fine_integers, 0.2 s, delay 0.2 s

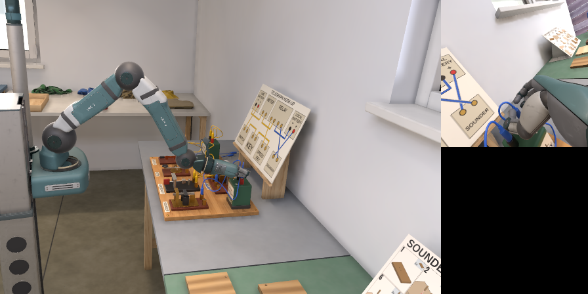R 710 -205 174, 90 29 -31, 31 -95 0, 7, tips 17 31 107, 18 63 108, 7 44 74. Base. Camera 38 -1443 755, 39 86 -33, 92 -39 7
71046,-20506,17406,-23777,-3760,-17226,704,1743,3114,10662,1772,6274,10796,661,4362,7387,0,0,0

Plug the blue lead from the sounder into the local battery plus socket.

71044,-20521,17577,-23541,-3660,-17493,707,1758,3123,10662,1769,6209,10790,659,4365,7401,-10,0,-4
